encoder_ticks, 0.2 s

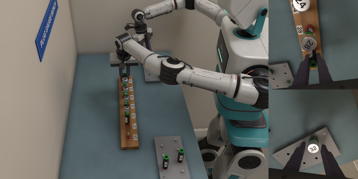R joints 92 59 -103 81 -75 89 -129, 452 -370 51, -22 13 -97, -50 -86 0, 45. L joints 92 -12 -98 41 -75 73 150, 558 -133 94, 4 -26 -97, 99 15 0, 19. Torso joints 389. Base. Camera 416 1013 991, 6 -76 -65, -100 -8 0
3097,2714,879,2968,1190,3059,580,45,3097,1915,933,2517,1197,2878,3752,19,389,0,0,2048

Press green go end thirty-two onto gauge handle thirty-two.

3083,2711,878,2963,1186,3046,577,20,3087,1915,930,2515,1194,2870,3750,9,389,0,0,2048
